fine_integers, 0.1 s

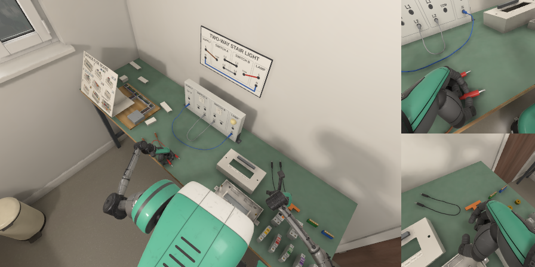R 458 -101 176, 24 45 -86, 57 -78 -26, 14, tips 18 27 107, 17 68 108, 6 44 74, -10 40 66, -21 39 59. L 296 473 -4, -7 -43 -90, -99 15 1, 1, tips 18 -34 106, 19 -56 108, 7 -44 73, -10 -40 65, -21 -39 59. Base. Camera -61 -67 1146, 46 38 -80, 66 -75 2
45826,-10091,17558,-25993,-7495,-5245,1408,1757,2658,10676,1722,6754,10819,594,4377,7435,-999,4029,6602,-2130,3916,5924,29605,47329,-402,18067,-20930,4055,114,1796,-3377,10598,1898,-5588,10750,655,-4395,7296,-1017,-4047,6486,-2124,-3905,5853,0,0,0

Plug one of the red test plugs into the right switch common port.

45831,-10060,17567,-25993,-7497,-5246,1409,1755,2590,10750,1717,6743,10819,568,4393,7380,-1004,4034,6532,-2098,3918,5923,29610,47334,-343,18065,-20928,4066,0,1790,-3873,10300,1954,-5142,10450,654,-4394,6997,-1016,-4032,6188,-2064,-3905,5617,-2,-3,-1
